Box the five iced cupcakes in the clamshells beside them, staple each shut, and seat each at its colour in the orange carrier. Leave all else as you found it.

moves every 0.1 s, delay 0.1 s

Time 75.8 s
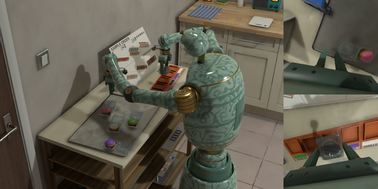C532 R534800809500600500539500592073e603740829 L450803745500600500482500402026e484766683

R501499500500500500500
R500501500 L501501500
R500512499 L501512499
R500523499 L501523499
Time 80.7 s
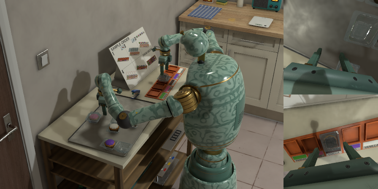C532 R534801809500600500539500592079e603741829 L444812709502599511482511402058e476778641

L501498500497500501500
L500496500494500501500
L500496500493500501500
L500497500493500501540
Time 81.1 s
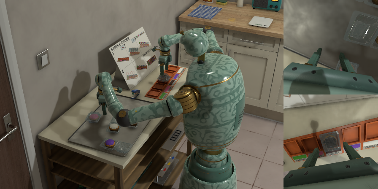C532 R534801809500600500539500592079e603741829 L444811709501600506482506402058e475776643

L500498499495500501540
L500499499498500501529
hold
L501499500
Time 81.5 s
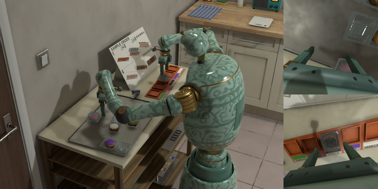C532 R534801809500600500539500592079e603741829 L444811709500600500482500402104e474774645

L501488500
L501475500500499500500
L500476499500492500500
L500489499500483499500
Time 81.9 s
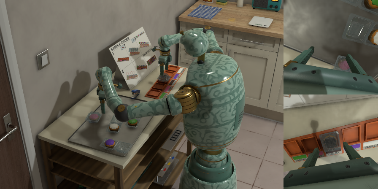C532 R534801809500600500539500592079e603741829 L444804709500600500484500401104e474770645

L500498499500472499500
L500499499500463499484
L501498498500458500500
L501499498500457500500
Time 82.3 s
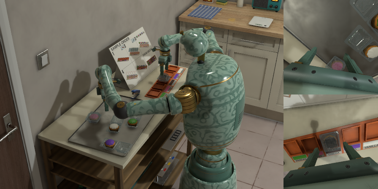C532 R534801809500600500539500592079e603741829 L444803708500600500528500404088e473765644

L500499499500457499500e499493497
L500499499500457499500
L501499499500457499500
L501498499500459500500
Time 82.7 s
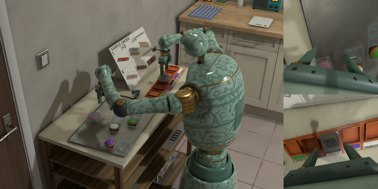C532 R534801809500600500539500592079e603741829 L444803708500600500579500439088e472761643

L501499499500466500500
L500499499500475499500
L500499499500485499500
hold
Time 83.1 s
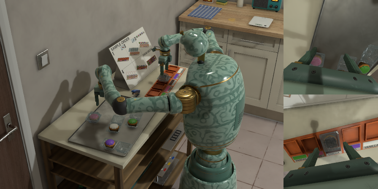C532 R534801809500600500539500592079e603741829 L444803708500600500598500480088e472757641

hold
L497500497500492500500
L493500494500481500500
L488500490500470500500
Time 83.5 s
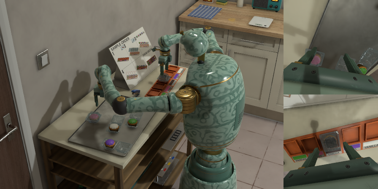C532 R534801809500600500539500592079e603741829 L443803707500600500600500491088e472756641

L485499489500462500500
L483499488500458500500
L483500487500458500500
L483500487501458500500
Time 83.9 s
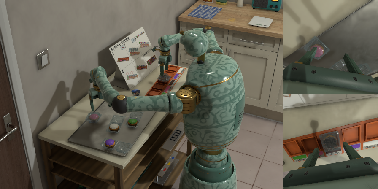C532 R534801809500600500539500592079e603741829 L436803702500600500589500545088e472753639

L483500487501457500500
L484499488500458499500
L485500488500461499500
L487500490500468500500
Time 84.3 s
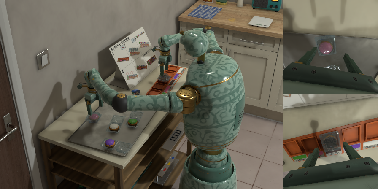C532 R534801809500600500539500592079e603741829 L429803697500600500547500588088e472751638

L491500493500477500500
L496499497500488500500
L499499499500496500500
hold
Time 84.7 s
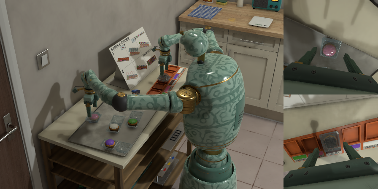C532 R534801809500600500539500592079e603741829 L426803694500600500520500598088e472749638

hold
L500510500
L500521499
L500525499
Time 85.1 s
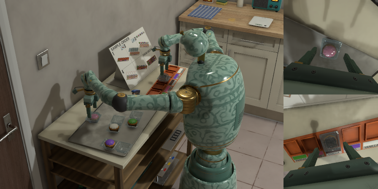C532 R534801809500600500539500592079e603741829 L426806694500600500520500598088e472750638

L500521499
L500515500
L501509500500500501483
L500504500
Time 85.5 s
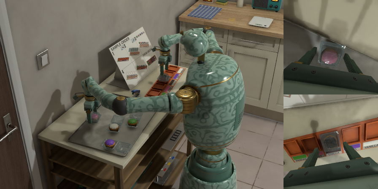C532 R534801809500600500539500592079e603741829 L425814694500600500520500598088e472755638

hold
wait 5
L501498500
L501487500
L503476502500503500500
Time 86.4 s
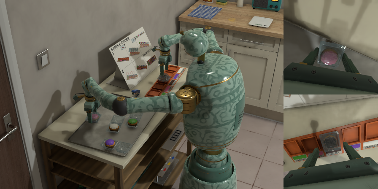C532 R534801809500600500539500592079e603741829 L425815694499600500520500598074e472755638

L516477512500516500500
L530486523500530500500
L537494530499538500500
L539498532499540500500
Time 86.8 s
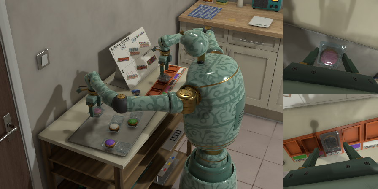C532 R534801809500600500539500592079e603741829 L431807699500600500541500591074e472752638

L541499532500540500500
L541499533500540500500
L540499532500540500500
L540500533500541500500
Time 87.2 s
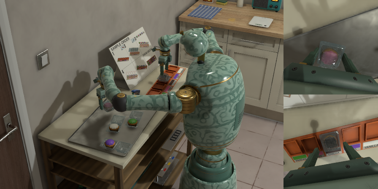C532 R534801809500600500539500592079e603741829 L448806713499600500585501553074e471754644

L539500532500541500500
L539500532500540500500
L538503531500538500500
L535508529500535500500
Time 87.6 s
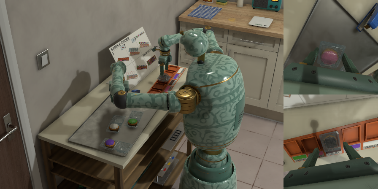C532 R534801809500600500539500592079e603741829 L464806727500600500600500495074e472756656

L524515519501524500500
L512520509501512500500
L503515502
hold
